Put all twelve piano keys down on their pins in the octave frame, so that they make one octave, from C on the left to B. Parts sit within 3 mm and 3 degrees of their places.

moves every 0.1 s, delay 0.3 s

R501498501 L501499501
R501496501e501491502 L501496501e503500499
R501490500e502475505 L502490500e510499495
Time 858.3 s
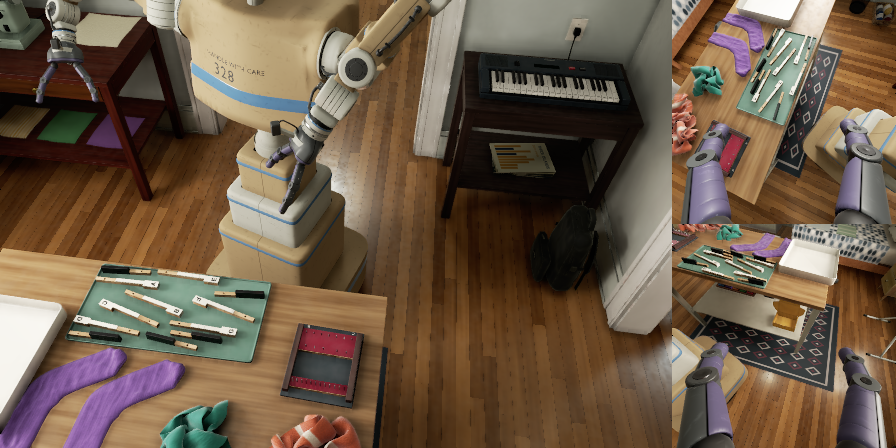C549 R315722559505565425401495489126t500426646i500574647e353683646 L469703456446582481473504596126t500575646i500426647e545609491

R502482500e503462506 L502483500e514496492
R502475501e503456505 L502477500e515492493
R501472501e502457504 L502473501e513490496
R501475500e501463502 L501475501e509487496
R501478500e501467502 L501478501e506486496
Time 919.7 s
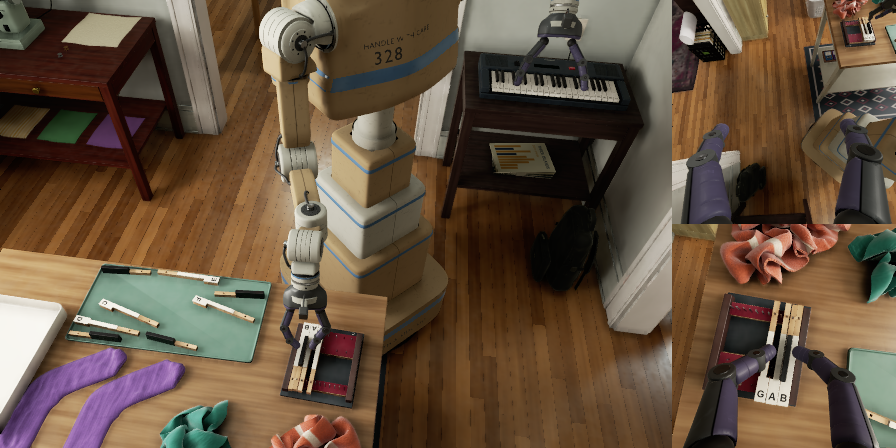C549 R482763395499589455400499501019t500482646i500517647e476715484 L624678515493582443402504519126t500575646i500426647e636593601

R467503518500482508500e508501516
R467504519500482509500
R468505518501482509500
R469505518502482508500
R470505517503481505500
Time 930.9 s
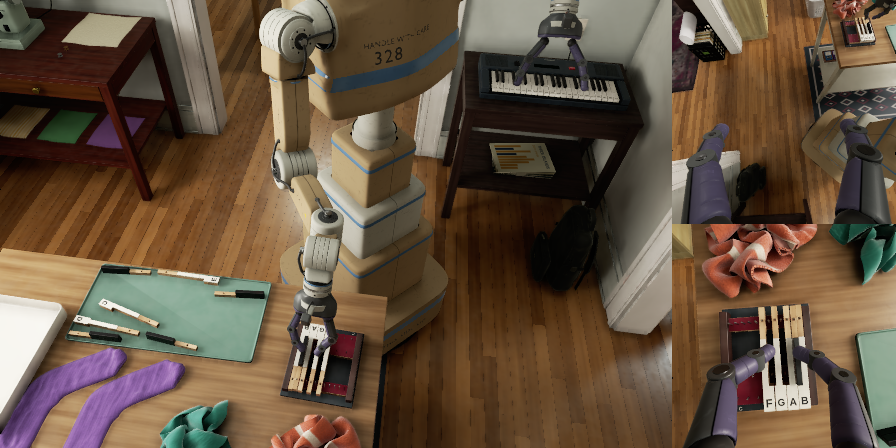C549 R484764392488590459405502532020t500482646i500518646e474713478 L624678515493582443402504519126t500575646i500426647e636593601

R451503526497520497500
R452504527498519498500
R453505527499520499500
R453505528499520499500
R455505527500520500500
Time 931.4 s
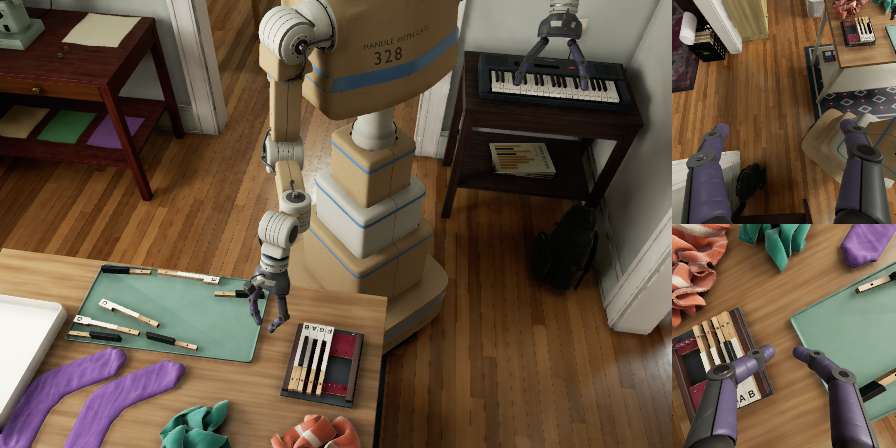C549 R459762407482589459422513562020t500482646i500518646e468717494 L624678515493582443402504519126t500575646i500426647e636594601

R457506527501520500500e479496521
R459506527501520501500e476495519
R460506528502520502500e476495516
R463506527503519502500e473494512
R463507526504520502500e470493510
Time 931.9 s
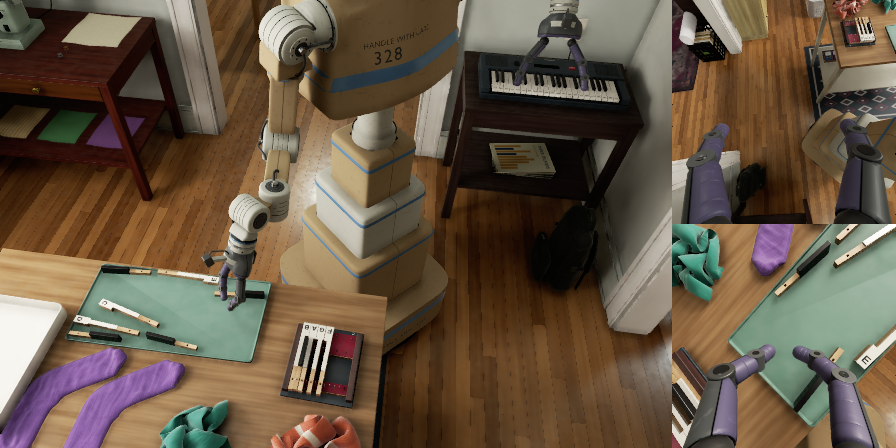C549 R436764423471589466449516585020t500482646i500518646e465717503 L624678515493582443402504519126t500575646i500426647e636593600

R466507525504519502500e469492508
R467507524504519502500e469491506
R470507523505518501500
R474507520505516501500
R477508517505514501500
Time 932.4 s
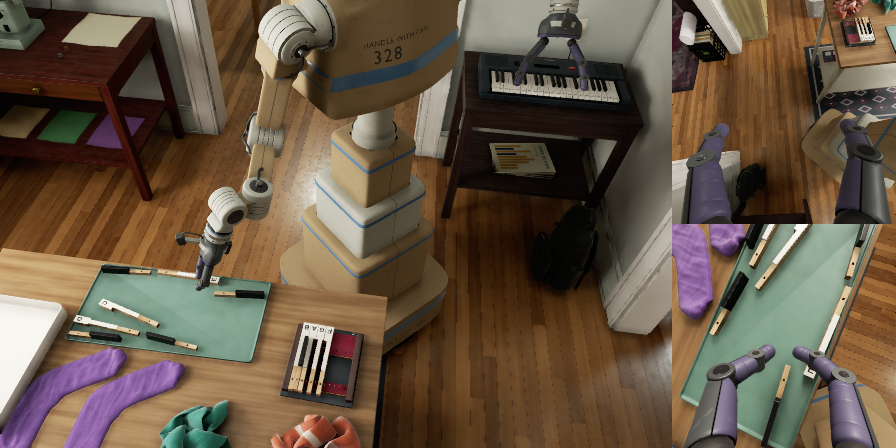C549 R417766438459590483482511598020t500482646i500518646e455715506 L624678515493582443402504519126t500575646i500426647e637593600

R481508514505512501500
R486510510504509501500
R490511507503507501500
R493511503
R496509500
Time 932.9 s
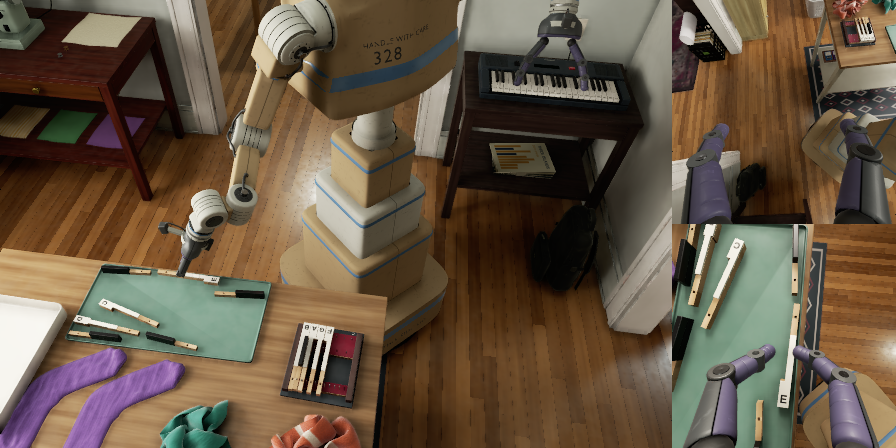C549 R405768450456590502510503599020t500482646i500518646e447712504 L624678515493582443402504519126t500575646i500426647e636594600

hold
hold
hold
R498506498
R498510498
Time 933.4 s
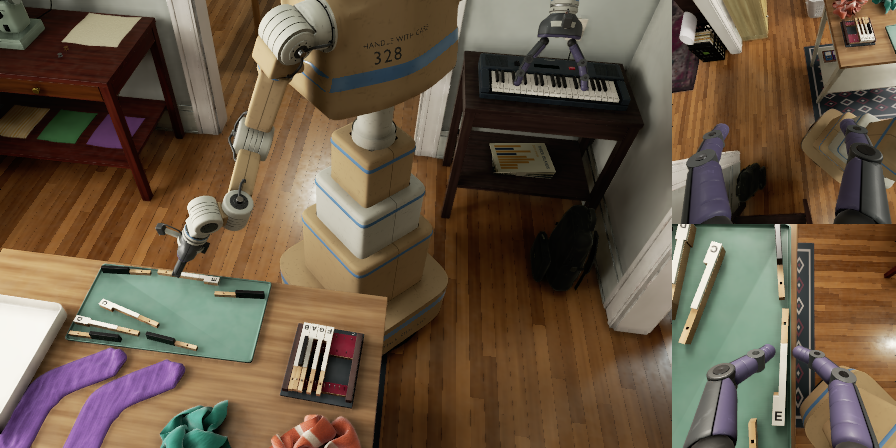C549 R402772452455589507516500599020t500482646i500518646e449713502 L624678515493582443402504519126t500575646i500426647e636594600

R498513498
R499515498
R499514499
R499512499
R499510499
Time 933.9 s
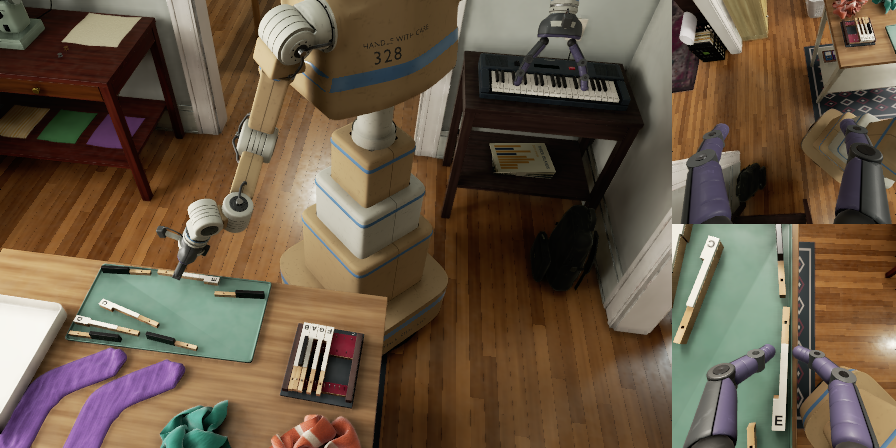C549 R402775452455589507516500599020t500482646i500518646e452714501 L624678515493582443402504519126t500575646i500426647e636594600

R499507499
hold
hold
R499502498
hold
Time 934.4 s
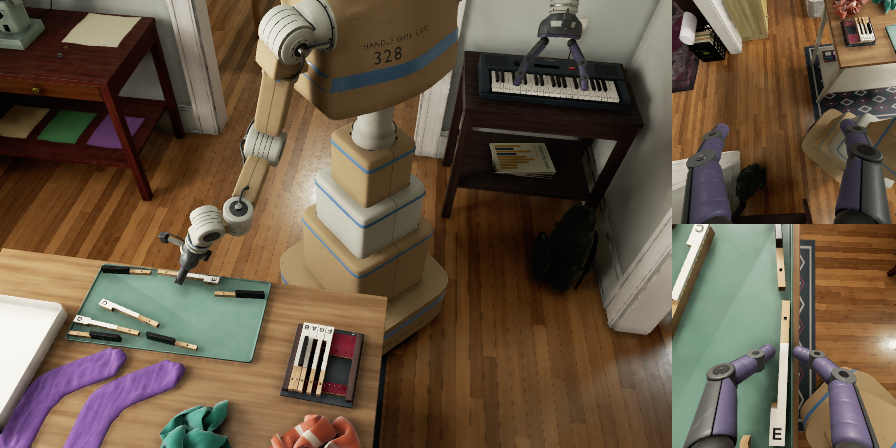C549 R402780452455589507516500599020t500482646i500518646e456715499 L624678515493582443402504519126t500575646i500426647e636594600

Rt500505500i500495500
hold
Rt500505500i500495500
Rt500505500i500495500
Rt500505500i500495500
Rt500505500i500499500
Rt500508496i500485494
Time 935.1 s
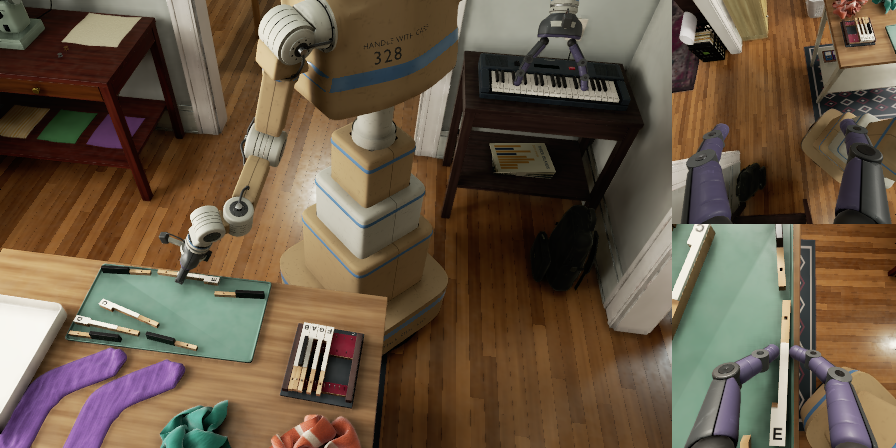C549 R402780452455589507516500599010t500487646i500514647e457715499 L624678515493582443402504519126t500575646i500426647e636594600

Rt500517490i500471484
Rt500524485i500461474
R498499498t500522487
R498494497i500461475
R500486496500499500500
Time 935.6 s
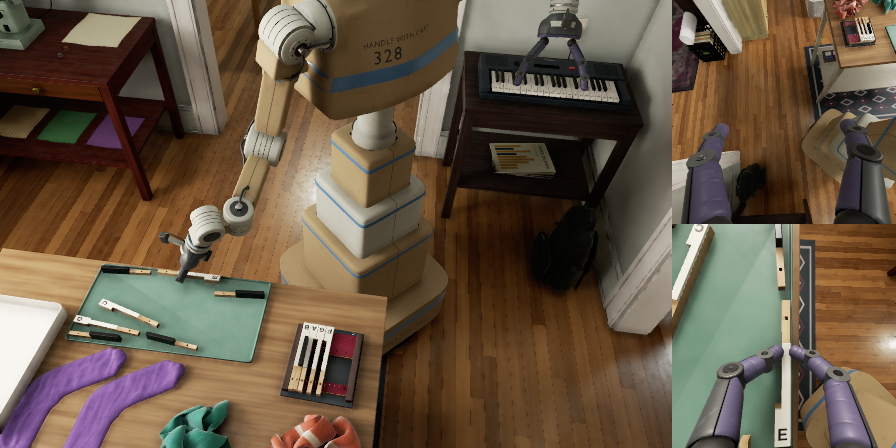C549 R402780452455589507516500599004t500492645i500513647e456715499 L624678515493582443402504519126t500575646i500426647e636594600

R503480494500497500500t500519489i500464478
R511479487499493500500t500515492i500469483
R518482480498488499500t500518490i500466480
R525488475498484499500t500521488i500464477
R529492471498482499500t500522487i500462475
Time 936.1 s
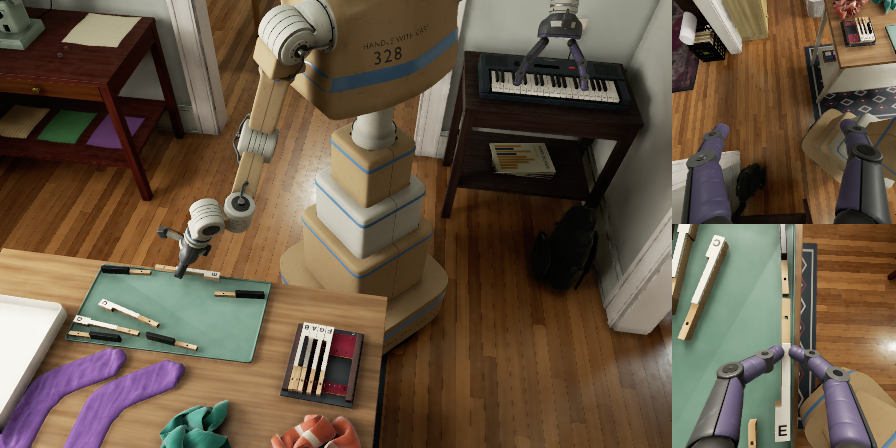C549 R403772450454589505513501599003t500492645i500512646e452714501 L624678515493582443402504519126t500575646i500426647e636594600

R532496469499481499500
R532498469499481499500
R533499468499480499500t500517491i500469482e498499500
R534500468498481499500e501501499
R535501469499481499500t500515492i500472484e504501496
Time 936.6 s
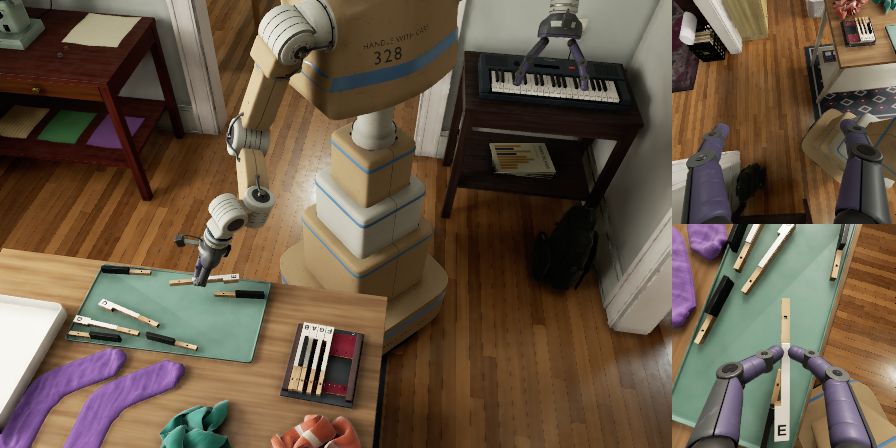C549 R419766437457589489482504598003t500492645i500512646e446712501 L624678515493582443402504519126t500575646i500426647e636594600

R537501469499481499500t500514493i500473485e505501493
R538501468500480499500t500512495i500477488
R539501468500480499500t500509496i500481491
R540501469500481500500t500512494i500477488
R542502469500481500500t500512495i500479490
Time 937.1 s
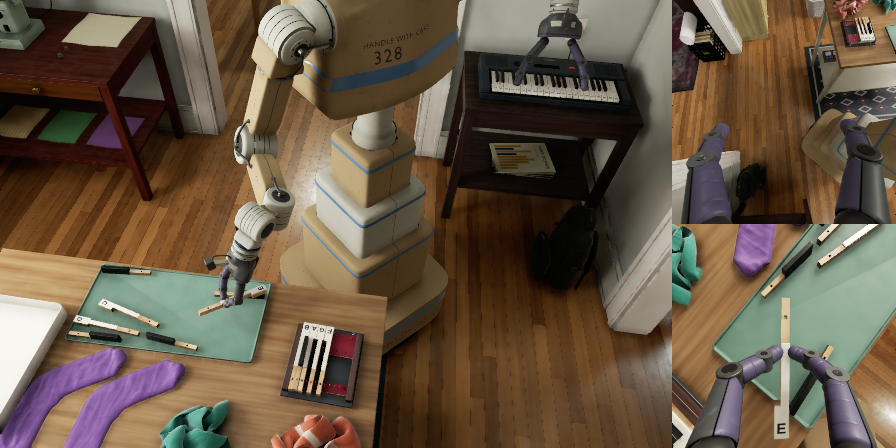C549 R439765421465590473449505586004t500491645i500512646e451713496 L624678515493582443402504519126t500575646i500426647e636593600

R541502470501481500500t500513494i500478489
R544502470501480501500t500516492i500474486
R543503472501481501500t500518490i500471483
R542503473501482501500t500521489i500468481
R539503476501483501500t500523487i500465477
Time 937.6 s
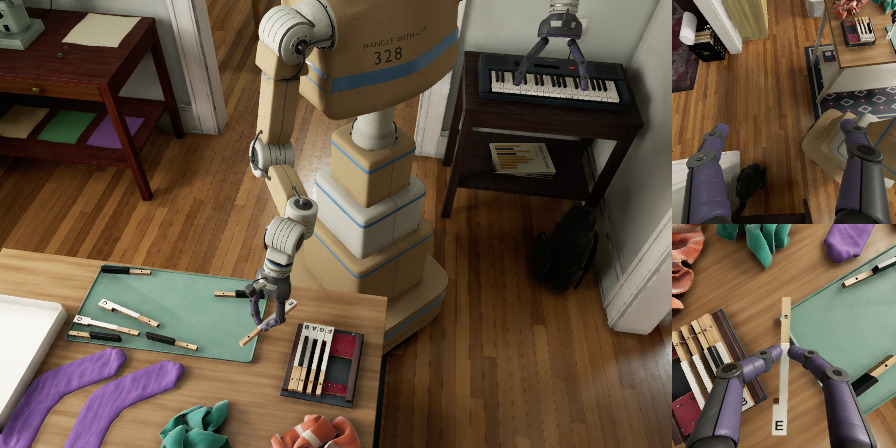C549 R462765405475590464422504563004t500490646i500511646e461715487 L624678515493582443402504519126t500575646i500426647e636594601

R536503479500485501500t500523487i500463476e510497488
R533503481500487501500
R529504483501488501500
R525504485501489501500
R521505487500491500500
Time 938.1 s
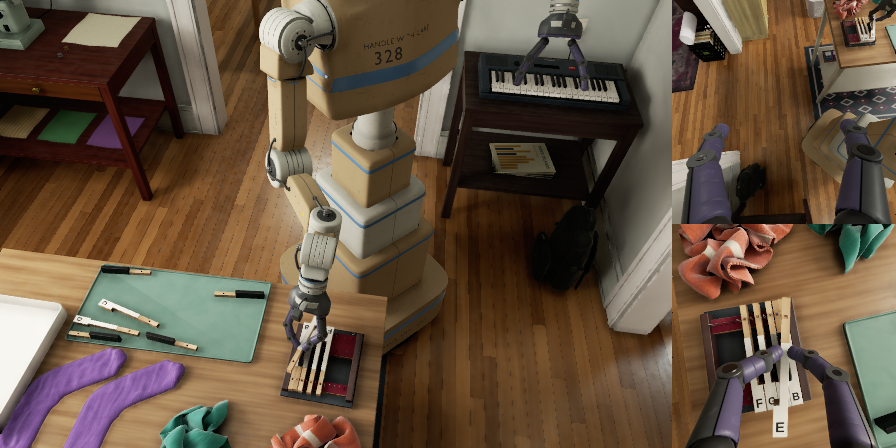C549 R484766394484590459407500537003t500491645i500511646e472714478 L624678515493582443402504519126t500575646i500426647e636593601

R516507490500493500500t500521488i500466479
R510509493500495500500t500515492i500474486
R505508495t500510496i500482492
R501506497
R500504498
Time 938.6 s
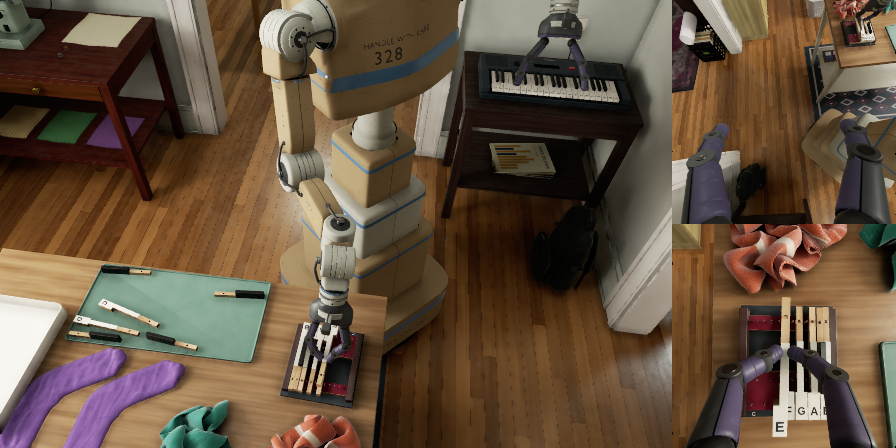C549 R496768388490590458402498520003t500491645i500511646e479711473 L624678515493582443402504519126t500575646i500426647e636593601

hold
hold
hold
R499500498501500500500
R499498497
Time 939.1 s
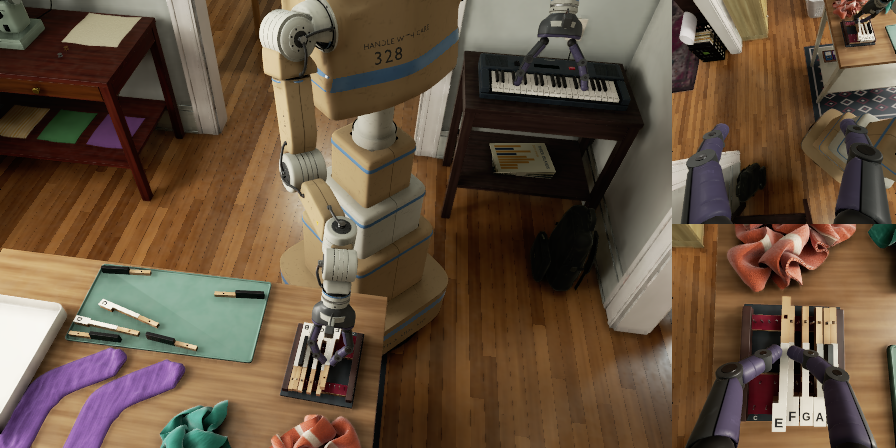C549 R497770388491590458402499519005t500490646i500511646e480711473 L624678515493582443402504519126t500575646i500426647e636593601

R499499497503500500500
R500500497505500500500
R500502497505500500500
R499503497505500499500
R499503497505500499500
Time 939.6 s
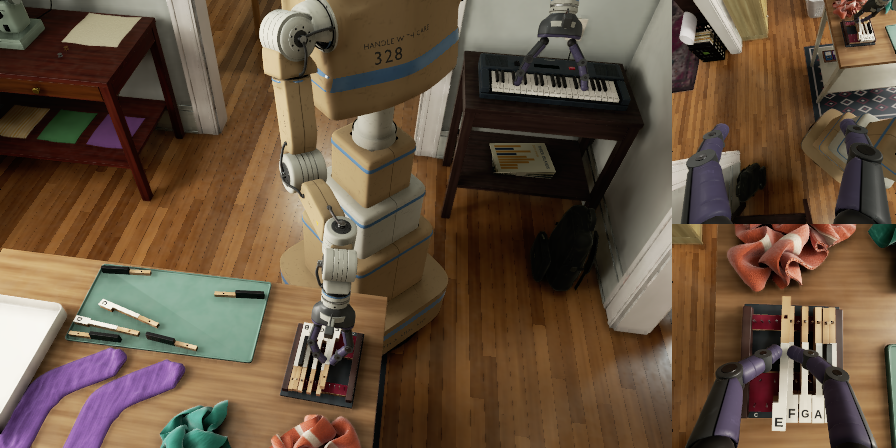C549 R497769387491591461402498519005t500490646i500511646e480711472 L624678515493582443402504519126t500575646i500426647e636593601

R499503497504500500500
hold
R499502498501500500500
R499502498501500500500
hold
